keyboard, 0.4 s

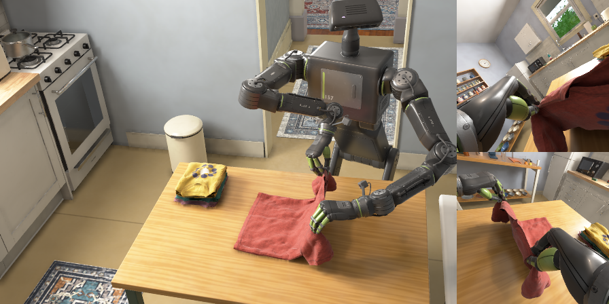R 239 1179 1541, 21 91 -36, -87 0 -49, 0, tips 14 41 125, 21 51 126, 4 51 125, -12 47 122, -28 49 109. L 167 1180 1278, -65 76 -3, 76 65 6, 0, tips 12 -39 125, 21 -49 125, 2 -48 126, -12 -47 122, -27 -49 110. Base. Camera 1352, -5 56 82, 100 9 0

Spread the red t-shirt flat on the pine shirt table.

R> d18 f19 s5 k1 L> d17 f18 s6
